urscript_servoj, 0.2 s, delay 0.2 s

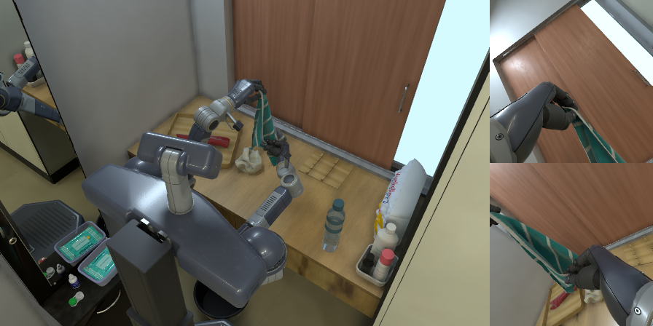R joints -57 44 60 84 35 -59 17, 585 127 1106, 6 99 -13, 100 -6 1, 0, tips 14 40 126, 23 51 126, 4 52 128, -13 47 122, -28 49 109. L joints 21 50 -22 111 16 -60 10, 613 169 1301, 83 -14 -53, -53 9 -84, 0, tips 15 -47 121, 22 -57 126, 4 -55 124, -13 -50 122, -27 -53 109. Torso joints 629. Base. Camera -410 -548 2235, 55 43 -72, 60 -80 -1
servoj([-0.9982, 0.7618, 1.0447, 1.4583, 0.6124, -1.0218, 0.2951]) # right
rq_move(255) # right
set_thumb([0.014, 0.040, 0.126]) # right
set_index([0.023, 0.051, 0.126]) # right
set_middle([0.004, 0.052, 0.128]) # right
set_ring([-0.013, 0.047, 0.122]) # right
set_little([-0.028, 0.049, 0.109]) # right
servoj([0.3611, 0.8731, -0.3825, 1.9337, 0.2774, -1.0520, 0.1817]) # left
rq_move(255) # left
set_thumb([0.015, -0.047, 0.121]) # left
set_index([0.022, -0.057, 0.126]) # left
set_middle([0.004, -0.055, 0.124]) # left
set_ring([-0.013, -0.050, 0.122]) # left
set_little([-0.027, -0.053, 0.109]) # left
set_torso([0.629])
set_base([0.000, 0.000, 0.0000])

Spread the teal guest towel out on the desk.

servoj([-1.0004, 0.7509, 1.0529, 1.4498, 0.6288, -1.0138, 0.2779]) # right
rq_move(254) # right
set_thumb([0.018, 0.073, 0.112]) # right
set_index([0.019, 0.033, 0.118]) # right
set_middle([0.005, 0.040, 0.121]) # right
set_ring([-0.013, 0.046, 0.122]) # right
servoj([0.3637, 0.8521, -0.3867, 1.9352, 0.2733, -1.0345, 0.1767]) # left
set_thumb([0.018, -0.062, 0.114]) # left
set_index([0.020, -0.042, 0.120]) # left
set_middle([0.004, -0.051, 0.122]) # left
set_torso([0.652])
